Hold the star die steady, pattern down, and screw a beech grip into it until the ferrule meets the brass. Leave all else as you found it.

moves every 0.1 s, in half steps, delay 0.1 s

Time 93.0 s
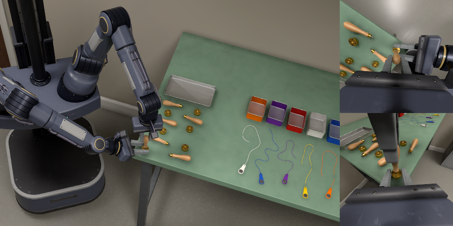C553 R515917520584547528532500405029e404841512 L513901520500600500401500488022e479802578

L497500501500616500500
L497500501500618500500
L497500501499616502500
L497500501499620502500
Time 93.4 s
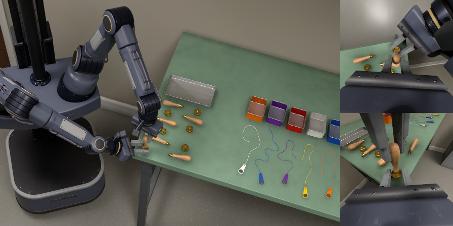C553 R515917520584547528532500405029e404841512 L513901520500600500422500562022e482802580

L497500501500618500500
L497500503500618500500
L497500503500616500500
L497500503500618500500
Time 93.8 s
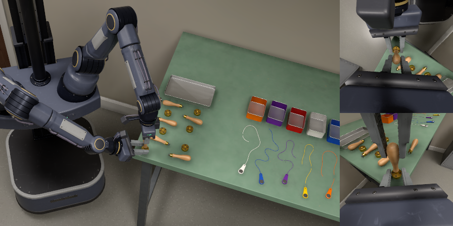C553 R515917520584547528532500405029e404841512 L513901520500600500494500600022e485803582

L497500501500616500500
L497500501500616500500
L497500503501618503500
L497500503499616502500
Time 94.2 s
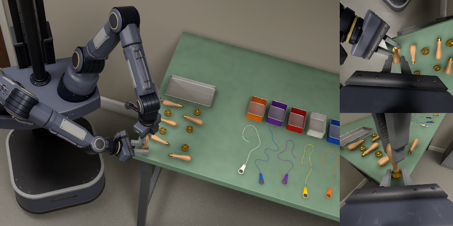C553 R515917520584547528532500405029e404841512 L513901520501600500571500571022e487804584

L497500503500616500500
L497500503500616500500
L497500503502620501500
L497500503502618501500
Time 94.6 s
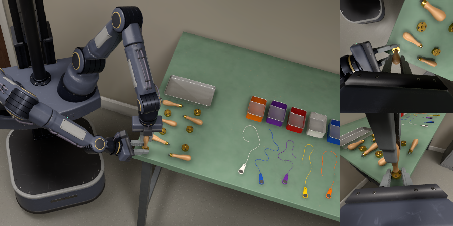C553 R515917520584547528532500405029e404841512 L513901520501600500600499496022e490805585

L497500503502620501500
L497500503500616500500
L497500503502618501500
L497500503502616501500
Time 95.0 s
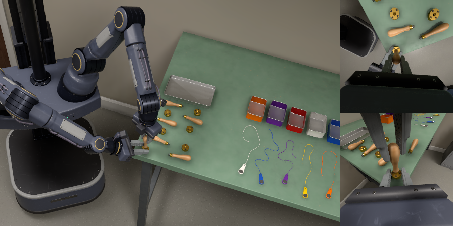C553 R515917520584547528532500405029e404841512 L513901520501600499564499423022e492805586

L497500503502618501500
L498500504502618501500
L498500504502618501500
L499500502502616501500
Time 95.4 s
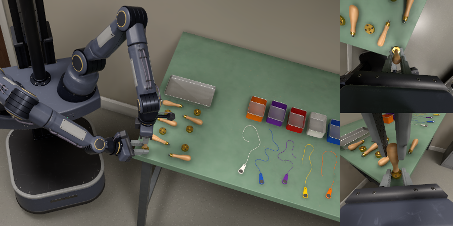C553 R515917520584547528532500405029e404841512 L513901520500600499485499401022e494806588

L497500501500612500500
L497500501500572500500
L497500501501528498500
hold
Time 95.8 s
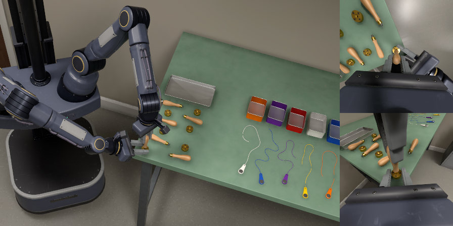C553 R515917520584547528532500405029e404841512 L513901520500600499425499434022e496808589

hold
L499500502500500500511
hold
hold
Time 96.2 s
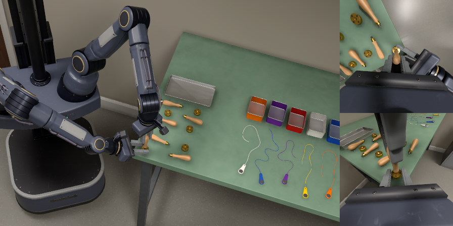C553 R515917520584547528532500405029e404841512 L513901520500600499423500436022e496808589

hold
hold
hold
L497498501500492500500
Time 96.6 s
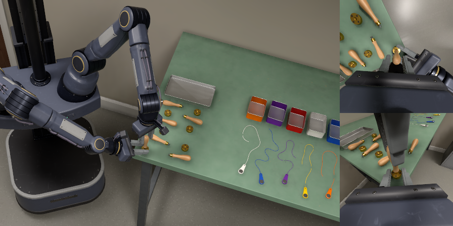C553 R515917520584547529532500405029e404841512 L513901520500600500423500436033e496808588

L497498501500452500500
L497498501500410500500
L498496499500388500500
L497498501500386500500
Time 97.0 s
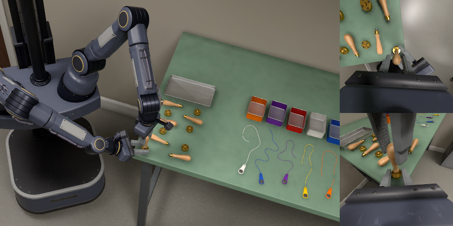C553 R515917520584547528532500405029e404841512 L513901520500600500456500410033e495807588

L497498501500384500500
L497498501500380500500
L497498501500384500500
L497498501500382500500
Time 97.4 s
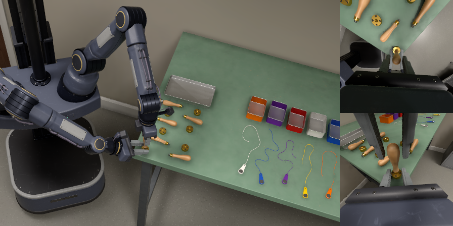C553 R515917520584547528532500405029e404841512 L513901520500600500537500407033e493806587

L497498501500384500500
L499498502500384500500
L499498502500382500500e496498494
L497498501500384500500
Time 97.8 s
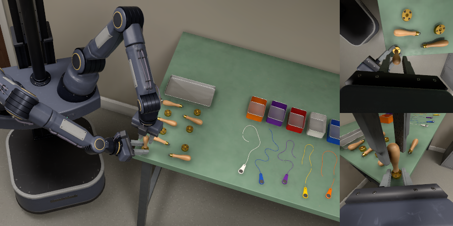C553 R515917520584547528532500405029e404841512 L513901520500600499593500464033e490805585

L497498501500382500500
L497498501500384500500
L497498501500382500500
L497498501500380500500
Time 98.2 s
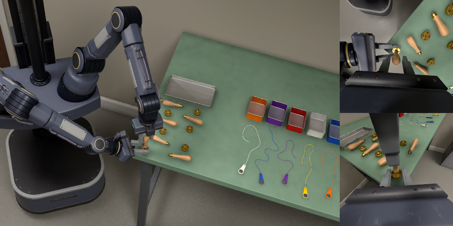C553 R515917520584547528532500405029e404841512 L513901520500600500589500545033e489804584

L497498501500382500500
L497498501500382500500
L497498501500384500500
L499498502500380500500
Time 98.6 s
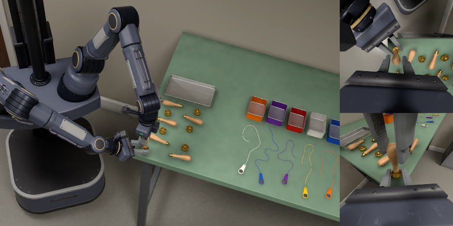C553 R515917520584547528532500405029e404841512 L513901520500600500526500596033e486803583

L499498502500384500500
L497498501500382500500
L497498501500384500500
L497498501500382500500
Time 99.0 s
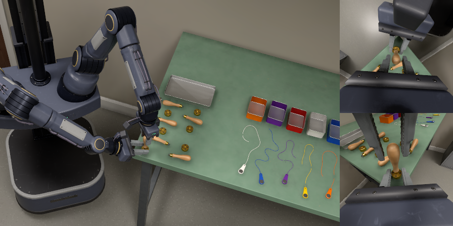C553 R515917520584547528532500405029e404841512 L513901520500600500447500585033e484802581

L497498501498382499500
L497498501498384499500
L497498501500382500500
L497498501500392500500
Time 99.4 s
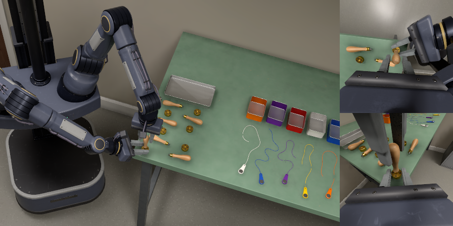C553 R515917520584547528532500405029e404841512 L513901520500600500401500517033e481802579

L497498501500430500500
L497500501500470500500
hold
L499498502
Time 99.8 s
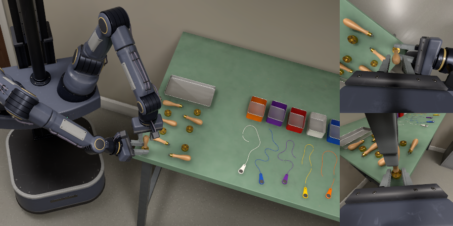C553 R515917520584547528532500405029e404841512 L513901520500600500403500475033e478801577

hold
hold
L497498501500500500467
hold
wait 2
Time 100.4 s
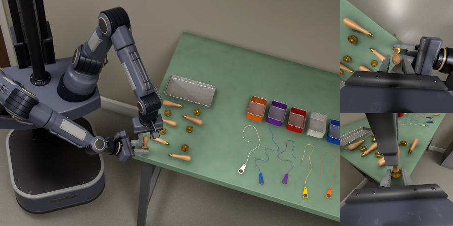C553 R515917520584547528532500405029e404841512 L513901520500600500403500475032e478801577

hold
hold
L497498501501526498500
L497498501501570498500
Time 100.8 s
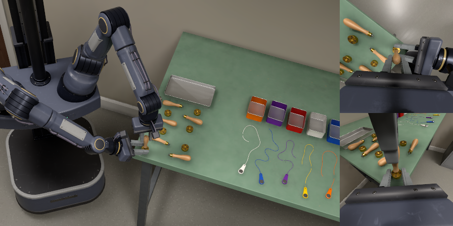C553 R515917520584547528532500405029e404841512 L513901520500600500403500476023e478801577

L497498501500604500500
L499498502500616500500
L497498501500618500500
L497498501500618500500
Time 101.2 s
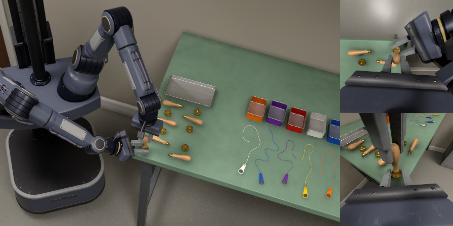C553 R515917520584547528532500405029e404841512 L513901520500600500411500546023e481802579

L497498501500618500500
L497498501499616502500
L497498501499618502500
L497498501500618500500
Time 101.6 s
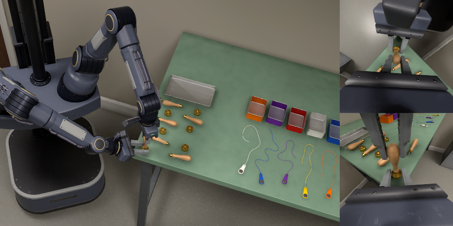C553 R515917520584547528532500405029e404841512 L513901520500600500473500596023e484803581

L497498503500620500500
L497498503500616500500
L497500503500616500500
L497500503502616501500
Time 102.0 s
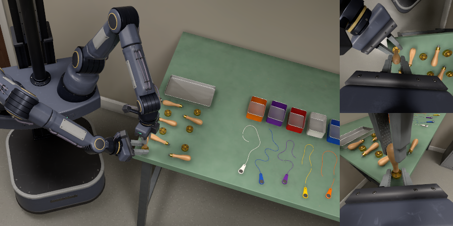C553 R515917520584547528532499405029e404841512 L513901520501600500554500584023e486803583

L497500503502616501500
L497500503502616501500
L497500503499616502500
L497500503502618501500
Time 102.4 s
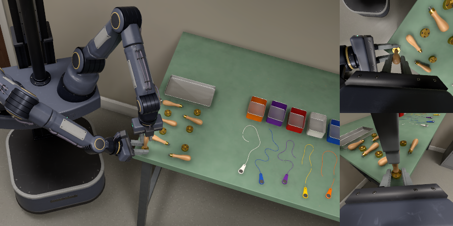C553 R515917520584547528532500405029e404841512 L513901520501600500599499517023e489804584

L497500503502618501500
L497500503502620501500
L498500504500620500500
L498500504500618500500e518510508
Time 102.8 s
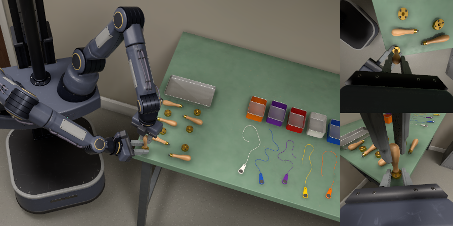C553 R515917520584547528532500405029e404841512 L513901520500600500578500438023e491805585

L498500504502618501500
L499500502502616501500
L499500502501618498500
L499500502501616498500
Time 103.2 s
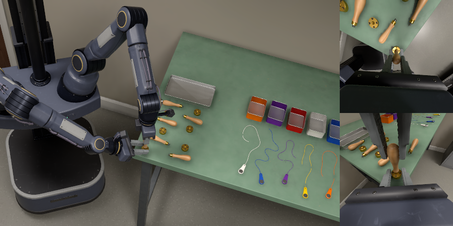C553 R515917520584547529532500405029e404841512 L513901520500600499507499400023e494807587

L499500502501618498500
L499500502503618499500
L499500502501592498500
L499498502500548500500
